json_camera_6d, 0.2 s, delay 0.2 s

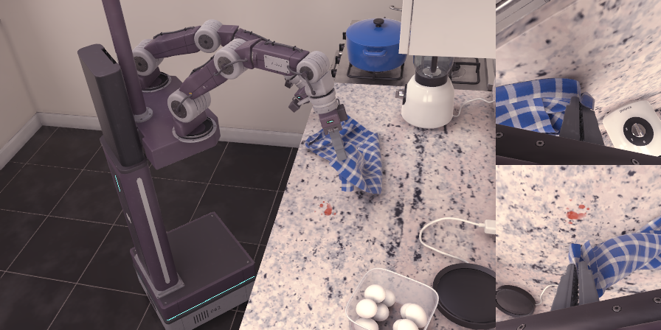R 254 -29 1527, 34 83 44, 2 -47 88, 5. L 302 -187 1929, 73 64 23, 62 -77 16, 2. Camera 1139, -10 -78 -62
{"right": {"position": [0.254, -0.029, 1.527], "rotation": [-0.939, 0.294, 0.177, 0.018, -0.474, 0.881], "gripper": 0.005}, "left": {"position": [0.302, -0.187, 1.929], "rotation": [-0.276, -0.025, 0.961, 0.623, -0.766, 0.159], "gripper": 0.002}}

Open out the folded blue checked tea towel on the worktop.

{"right": {"position": [0.265, -0.049, 1.510], "rotation": [-0.907, 0.291, 0.306, 0.141, -0.475, 0.869], "gripper": 0.000}, "left": {"position": [0.336, -0.234, 1.973], "rotation": [-0.112, -0.240, 0.964, 0.589, -0.797, -0.129], "gripper": 0.000}}
